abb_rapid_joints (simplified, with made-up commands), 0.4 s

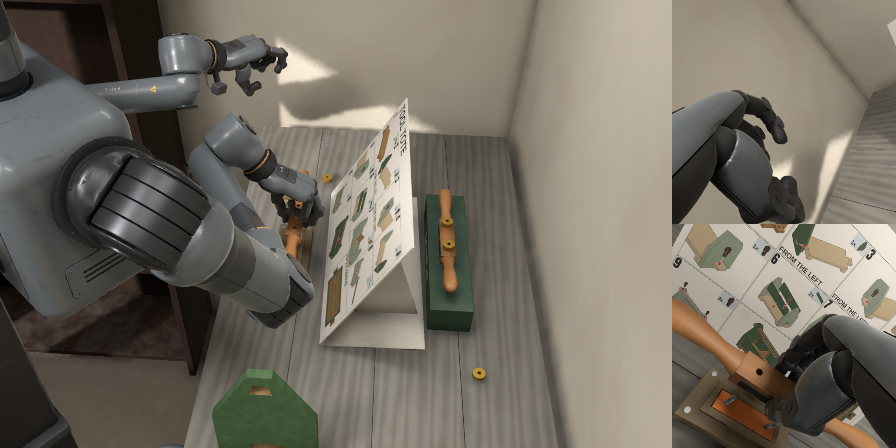R joints 31 8 -64 86 -2 -109 115, 494 7 122, -1 0 -100, 64 -77 0, 22, tips 16 26 123, 25 64 125, 6 64 125, -13 42 57. L joints 11 47 -30 110 -3 -42 52, 637 235 266, 49 0 -87, -87 11 -48, 21, tips 17 -20 108, 26 -72 109, 6 -44 75, -13 -40 67. Torso joints 802. Base. Camera -188 -747 1063, 53 50 -69, 69 -72 0
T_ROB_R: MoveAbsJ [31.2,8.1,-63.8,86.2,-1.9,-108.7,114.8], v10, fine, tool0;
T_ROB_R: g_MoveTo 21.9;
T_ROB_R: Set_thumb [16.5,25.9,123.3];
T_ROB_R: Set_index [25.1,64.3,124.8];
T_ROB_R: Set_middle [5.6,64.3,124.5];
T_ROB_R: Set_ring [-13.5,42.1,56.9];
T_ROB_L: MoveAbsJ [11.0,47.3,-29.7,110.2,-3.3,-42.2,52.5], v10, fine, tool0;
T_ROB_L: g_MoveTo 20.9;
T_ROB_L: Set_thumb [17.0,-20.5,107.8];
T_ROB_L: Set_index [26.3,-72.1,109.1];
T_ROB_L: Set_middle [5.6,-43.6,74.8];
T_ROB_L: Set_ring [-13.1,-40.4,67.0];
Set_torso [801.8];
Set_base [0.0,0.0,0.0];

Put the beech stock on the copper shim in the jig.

T_ROB_R: MoveAbsJ [30.5,7.3,-65.0,83.4,-2.5,-106.3,115.9], v50, fine, tool0;
T_ROB_R: g_MoveTo 6.9;
T_ROB_R: Set_thumb [20.6,56.5,112.3];
T_ROB_R: Set_index [24.1,47.7,118.7];
T_ROB_R: Set_middle [5.6,48.6,117.6];
T_ROB_R: Set_ring [-13.2,41.3,57.3];
T_ROB_L: MoveAbsJ [10.9,47.3,-29.7,110.2,-3.3,-42.1,52.5], v10, fine, tool0;
T_ROB_L: Set_thumb [17.3,-20.3,107.7];
T_ROB_L: Set_index [26.4,-72.1,109.1];
T_ROB_L: Set_middle [5.6,-43.6,74.9];
T_ROB_L: Set_ring [-13.0,-40.4,67.7];
